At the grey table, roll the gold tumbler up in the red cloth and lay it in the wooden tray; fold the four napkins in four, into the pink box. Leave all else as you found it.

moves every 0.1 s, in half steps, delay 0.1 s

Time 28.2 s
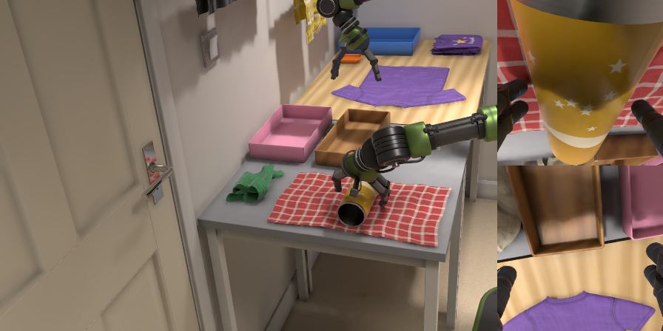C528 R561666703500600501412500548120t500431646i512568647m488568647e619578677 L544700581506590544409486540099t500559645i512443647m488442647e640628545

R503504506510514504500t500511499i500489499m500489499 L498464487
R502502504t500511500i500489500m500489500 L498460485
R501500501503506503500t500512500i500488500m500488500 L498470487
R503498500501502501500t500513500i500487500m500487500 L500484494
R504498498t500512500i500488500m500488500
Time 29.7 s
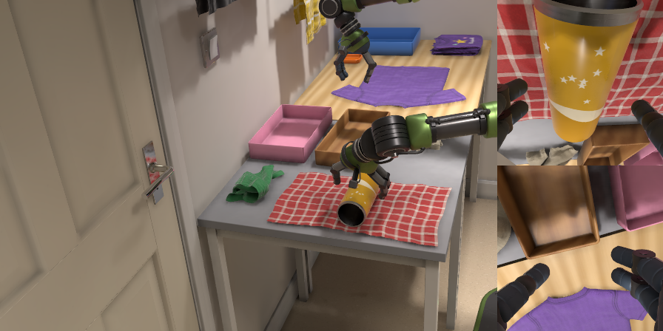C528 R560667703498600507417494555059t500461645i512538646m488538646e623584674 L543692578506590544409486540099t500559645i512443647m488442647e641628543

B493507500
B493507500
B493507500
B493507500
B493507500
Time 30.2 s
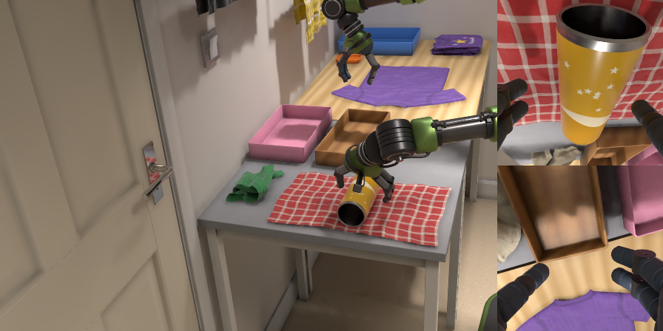C528 R562667698498600507417494555059t500461645i512538646m488538646e624584669 L545692573506590544409486540099t500559645i512443647m488442647e643628539

B494506500
B495505500
B496504500
B497503500
hold
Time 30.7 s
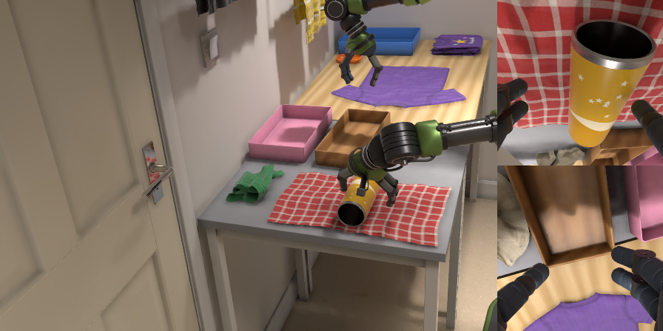C528 R563667694498600507417494555059t500461645i512538646m488538646e625584665 L546692568506590544409486540099t500559645i512443647m488442647e644628535

hold
B500501500
hold
B499501499
B498502500
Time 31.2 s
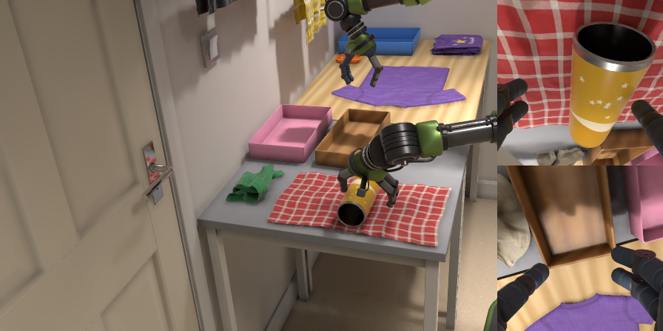C528 R563667694498600507417494555059t500461645i512538646m488538646e625584665 L546692568506590544409486540099t500559645i512443647m488442647e644628534

B497503500
B497503500
B497502500
B497503500
B497503500
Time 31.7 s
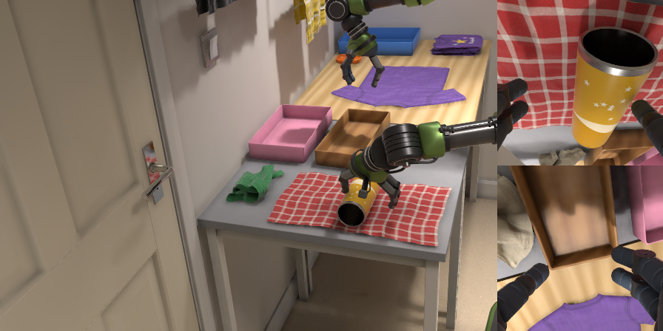C528 R564667692498600507417494555059t500461645i512538646m488538646e626584663 L547692566506590544409486540099t500559645i512443647m488442647e645628532

B497504500
B496504500
B496504500
B496504500
B496504500
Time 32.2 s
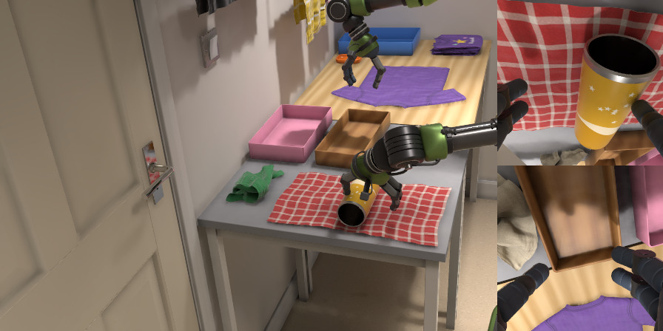C528 R565667689498600507417494555059t500461645i512538646m488538646e627584660 L548692564506590544410486540099t500559645i512443647m488442647e645628530

B496504500
B497503500
B497503500
B497503500
B497503500
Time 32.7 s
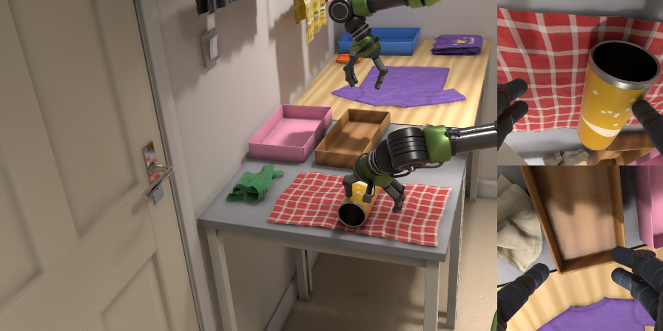C528 R566667687498600507417494555059t500461645i512538646m488538646e627584658 L548692561506590544410486540100t500560645i512443647m488442647e646628527

Lt500499501 B497503500
B497503500
hold
B499501500
Lt500498500
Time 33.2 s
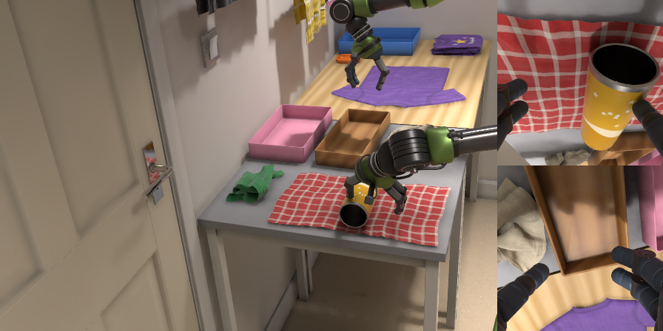C528 R566667685498600507417494555059t500461645i512538646m488538646e628584656 L549692559506589544410486540100t500560646i512443647m488442647e647628525

B499501500
B499502500
Lt500498500 B499507500
B499518500
B499532500
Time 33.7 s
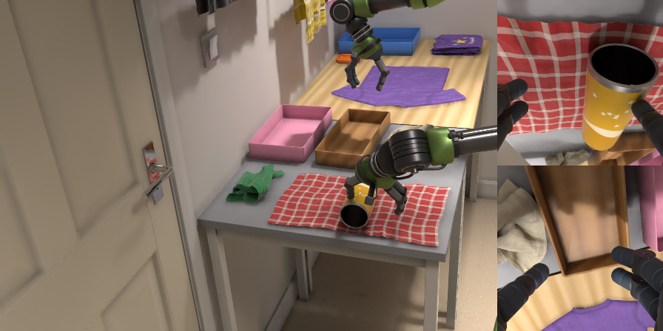C528 R566667684498600507417494555059t500461645i512538646m488538646e628584655 L549692558506590544410486540100t500559645i512443647m488442647e647628524

B498544500
B497553500
Lt500501500 B497558500
B497559500
B497555500
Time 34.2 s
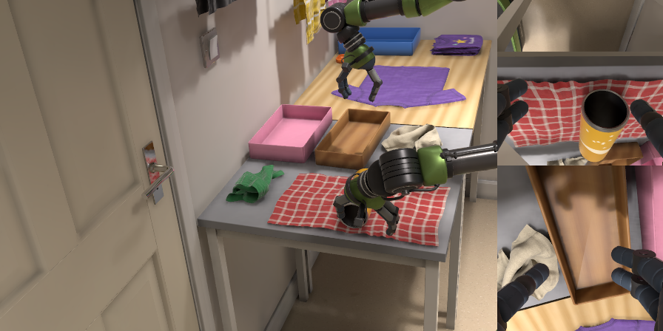C528 R556667662498600507417494555059t500461645i512538646m488538646e618584633 L539692536506590544409486540098t500558645i512443647m488442647e637628503

B497549500
B498540500
B499529500
B500515500
hold
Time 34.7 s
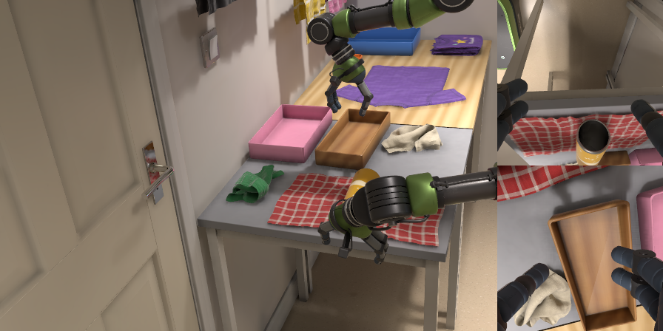C528 R546667640498600508417494555059t500461645i512538646m488538646e608584612 L529692514506589544409486540099t500559646i512443647m488442647e627628481

hold
hold
hold
hold
hold
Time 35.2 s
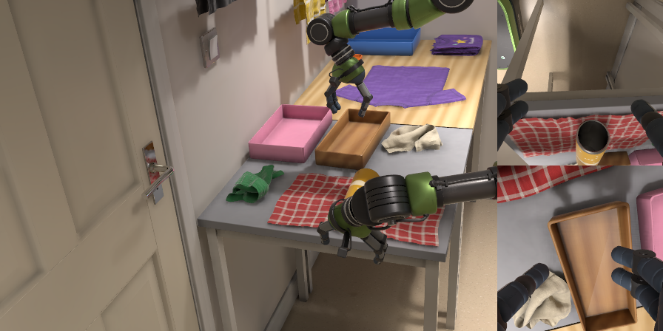C528 R546667640498600507417494555059t500461645i512538646m488538646e608584611 L529692515506590544410486540099t500559646i512443647m488442647e626628480

hold
hold
hold
hold
hold
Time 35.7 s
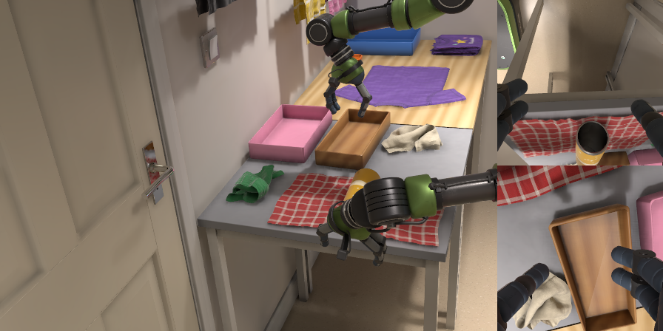C528 R545667639498600507417494555059t500461645i512538646m488538646e607584610 L528692514506590544409486540099t500559646i512443647m488442647e626628480

hold
R504500498501504501500 L506498500500502500500t500492500i500508500m500508500
R506506500506508503500 L509494502499504501500t500488500i500512500m500512500
R507512501509514505500 L514492505497506503500t500488500i500512500m500512500
R510516501513518506500 L519488509494506503500t500488500i500512500m500512500
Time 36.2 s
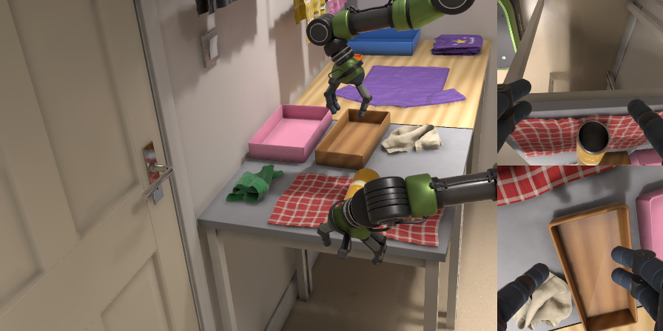C528 R546667639498600508418493557059t500461645i512538646m488538646e608585610 L529692514506590544410486541088t500553646i512448647m488448647e626628480

R510520501515524508500 L524486509494508503500t500498500i500502500m500502500
R511522499516530509500 L527486511494510503500t500490499i500508500m500508500
R511520499517534510500 L530484511494512503500t500495500i500505500m500505500
R513518498517534510500 L529484513493514505500
R513512498516534509500 L532486513493514505500t500494500i500505500m500505500
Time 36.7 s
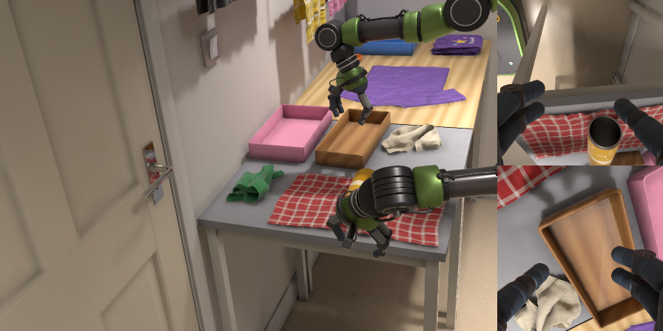C528 R547672640495598520431482570059t500461645i512538646m488538646e615596606 L534689516507592540413486548063t500540645i512460647m488460647e631628479

R514508496515536511500 L529486513493512505500t500500501i500501500m500501500
R518502495512536511500 L530486514493512505500t500501500
R521500492512536511500 L529486513493512505500
R526498489512536511500 L529486513494512503500
R528500487512536511500 L529486513494512503500
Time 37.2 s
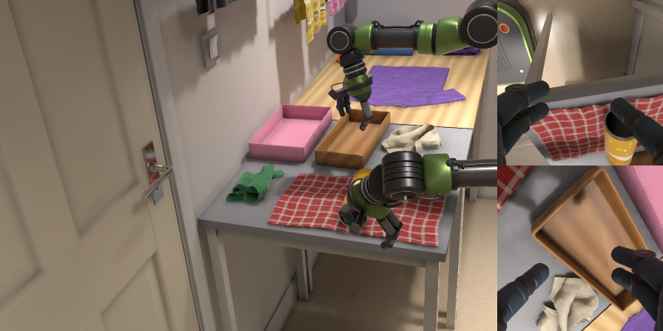C528 R550674640495595532454469583059t500461645i512538646m488538646e624606602 L540687519507594534419486557059t500539646i512463647m488462647e636628479

R532500486509538511500 L529488513493512502500
R533500484506538511500 L529490513492514503500
R535498483503538511500 L528490514493514505500
R534498480502538510500 L528490514493514505500
R536498478502538510500 L528490514493512505500
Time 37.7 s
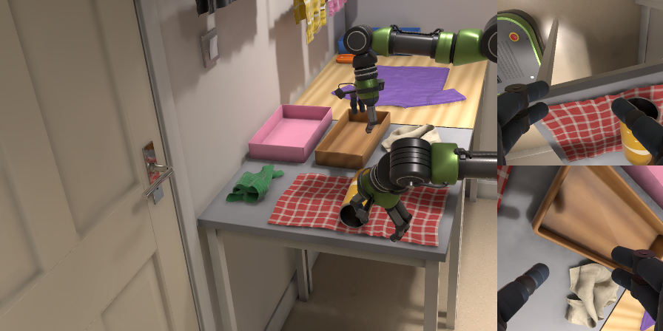C528 R557674637498592539482461590059t500461645i512538646m488538646e634614597 L546684522508596528425487565060t500539646i512462647m488462647e639627477

R538500475501538511500 L528492514493512505500
R538500473499538510500 L526492513494512503500
R540500471499538510500 L528492514494512503500
R541498470499538510500 L526494513494512503500
R542500468499538510500 L528494514493512505500
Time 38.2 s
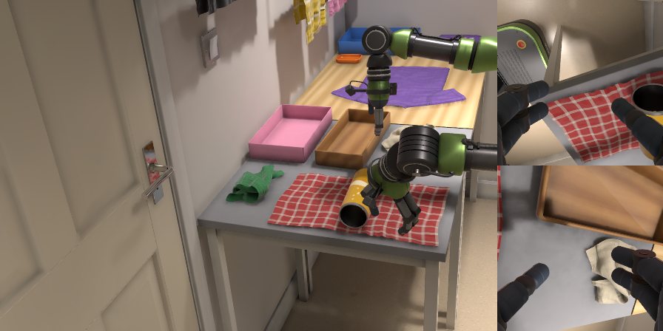C528 R564674631502592540512460591059t500461645i512538646m488538646e645620592 L551683525507597522432489573060t500539646i512462647m488462647e642627476

R541500467499538510500 L526494513493512505500
R542502465496538510500 L526494513493514505500
R541504464493538510500 L526494513493514505500
R542508463493538510500 L526496513493512505500
R541510461491536510500 L525496514492512503500
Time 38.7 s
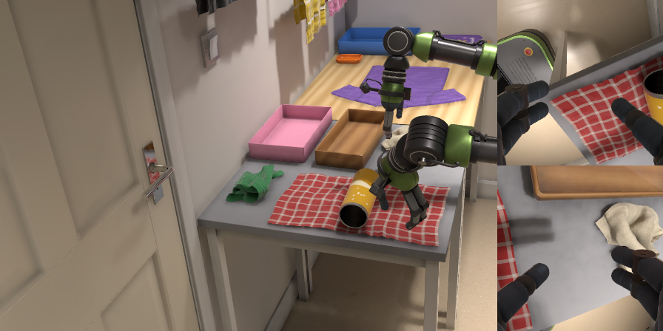C528 R574674624507593536541464584059t500461645i512538646m488538646e657625587 L557682528506599516440491580060t500539646i512462647m488462647e645626473

R540512458489536512500 L523494513494512503500
R540512458488536511500 L525494514494512503500
R540512458488536511500 L523496513494512503500
R540510456486536512500 L525496514493512505500
R539508454486534512500 L523496513493512505500
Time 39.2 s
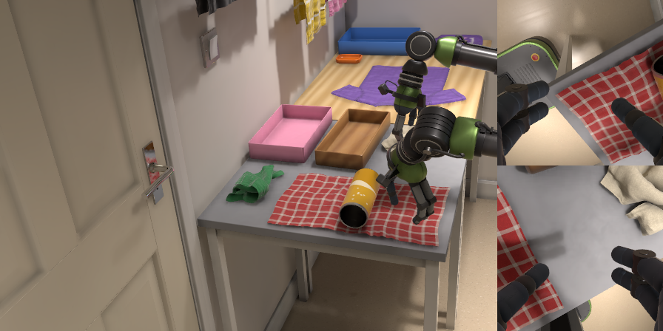C528 R582677615508596527566475571059t500461645i512538646m488538646e670627581 L562681531504599510448494585060t500539646i512462647m488462647e646626471

R539508454485534511500 L523496513493512505500
R539506454483534509500 L523498513492514503500
R537506453482534511500 L523498513492514503500
R535506453481532512500 L522498515494512503500
R531506457482528511500 L519498512494510503500
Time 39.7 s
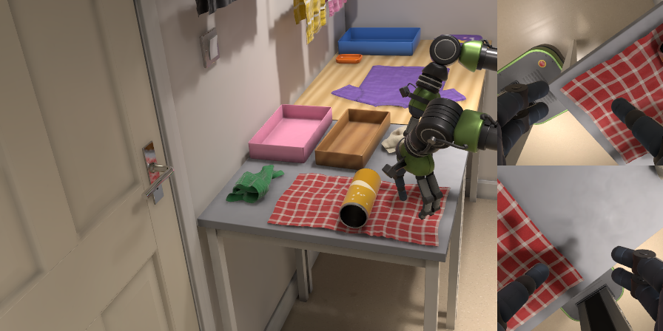C528 R591679605505599513584489553059t500461645i512538646m488538646e683628576 L567680534502600504457497590060t500539646i512462647m488462647e645626469

R526504462485524508500 L517498510496510502500
R520502472487518505500 L513498506496508502500
R515502478490514505500 L509498505
L506500503499502501500
hold
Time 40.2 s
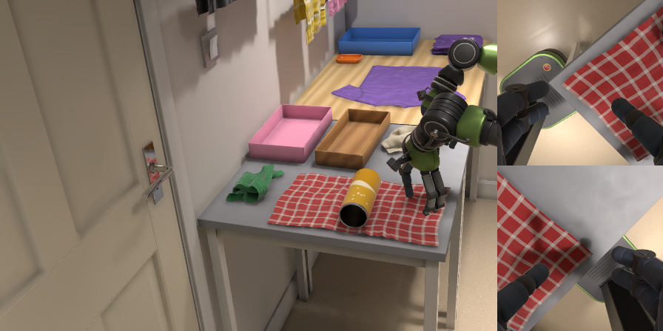C528 R596680597501600501593499538059t500461645i512538646m488538646e692627573 L570680536500600500463500593060t500539646i512462647m488462647e645626467

hold
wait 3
R504498498
hold
hold
hold
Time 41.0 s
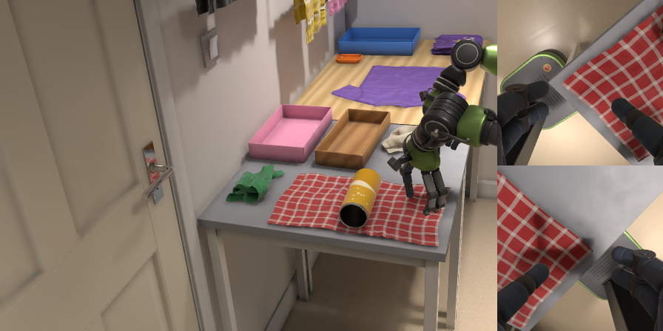C528 R596680596500600500593500537059t500461645i512538646m488538646e693627572 L570680536500600500463500593060t500539646i512462647m488462647e645626467

R500504494t500504500i500496500m500496500 L504502504t500496500i500504500m500504500
R498510487t500512500i500488500m500488500 L507508507t500488500i500512500m500512500
R496518480t500507499i500494500m500494500 L512518511t500494499i500504499m500504499
R495524476t500502500i500498500m500498500 L515526513t500498500i500502500m500502500
R491532471500498500500t500502500i500499500m500499500 L516536518500498500500t500498500i500501500m500502500
R490540469t500512497i500490498m500490498 L518542519t500489498i500509499m500508499
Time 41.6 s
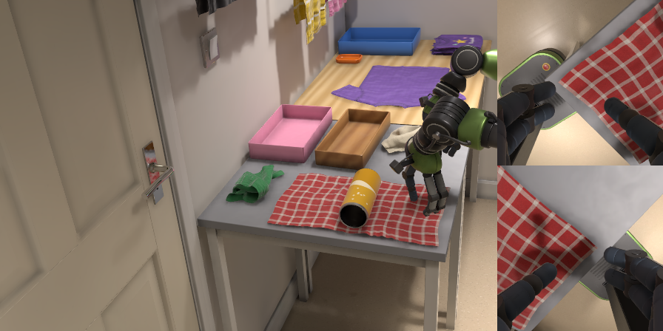C528 R595683593500600500593500537046t500468645i512531647m488531647e694627573 L572684539500600500463500593047t500532645i512468646m488468646e644626467

R491548471t500503500i500497500m500497500 L516548518t500497500i500503500m500503500
R493554475t500506499i500495499m500495499 L515552516t500498500i500502500m500502500
R495556482t500513496i500489497m500489497 L510554509t500491498i500508499m500508499
R498556490t500498501i500500501m500500501 L506554505t500500501i500501500m500502500
R500550494t500495502 L504548501t500494499i500505499m500505499
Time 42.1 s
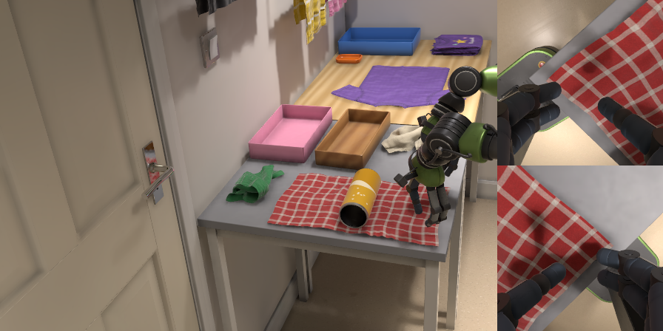C528 R593695588501600500593499537023t500481643i512521645m488521645e693627574 L575695542500600500462500593030t500523644i512476646m488475646e642626466

R503544497i500506502m500506502 L503542500t500505502i500497501m500497501
R501534499 L503532500t500504501
R501524499 L500522500
R500514500 L501512499t500502500
hold
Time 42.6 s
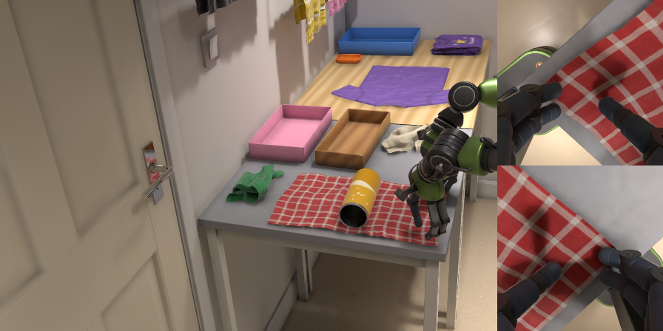C528 R593703587500600500593500537036t500473646i512526647m488526647e691627575 L575703542500600500463500593035t500527646i512474647m488474647e641626467

hold
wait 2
R503500500 L503502500
R503504500
R501506499 L500504500
R501506499 L500504500
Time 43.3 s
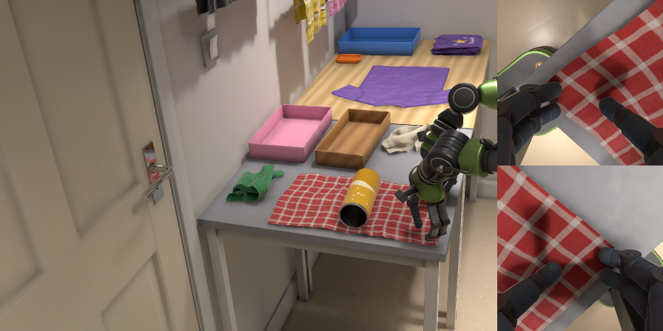C528 R593704587500600500593500537036t500473646i512526647m488526647e691627575 L575704542500600500462500593036t500527645i512474647m488474647e641626467

R501506499
R501506499 L501504499
R501506499 L501504499
R501506499 L501506499
R501506499
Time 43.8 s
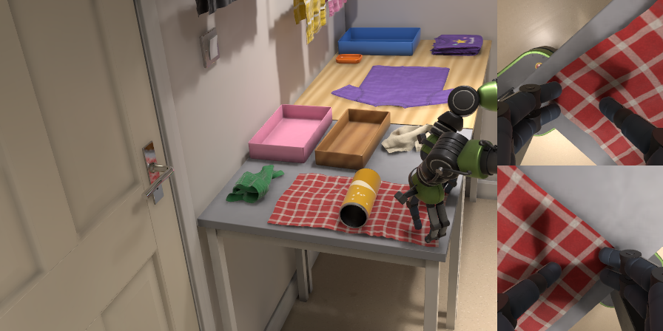C528 R593706587500600500593500538036t500473646i512526647m488526647e691627575 L575705542500600500462500593036t500527645i512474647m488474647e641626468

R501506499 L503506500
R503506500 L503506500
R503508500 L503506500
hold
hold
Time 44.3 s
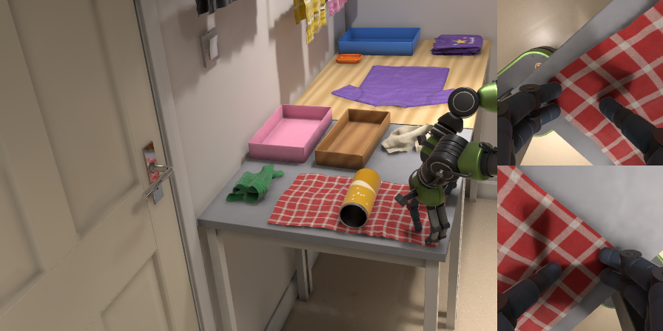C528 R593706587500600500593500537035t500473645i512526646m488526646e690627575 L575706542500600500462500593036t500527645i512474647m488474647e641626468

L500500500
Rt500499500
hold
hold
L500502500
L500504500
hold
Rm500500501
Rt500499501i500500501
hold
hold
Li500499500
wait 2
R501508499t500505500i500494500m500495500 L500504500t500495500i500504500m500505500
R499506499 L499504501
R497506497t500506500m500495500 L499504504i500505500
